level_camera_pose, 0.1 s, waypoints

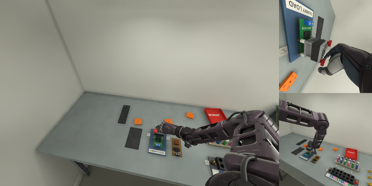R 157 652 429, -7 53 84, -100 0 -8, 19, tips 13 17 105, 13 62 105, 5 36 62, -8 33 55, -18 33 50. Base. Camera 758, 0 66 75, 100 0 0
R539663357493553584400500492019t500500500i500500500m500500500r500500500l500500500 B500500500

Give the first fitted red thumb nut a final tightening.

R539663357489554584401500486008t500507500i500492500m501500499r500500498l500500499
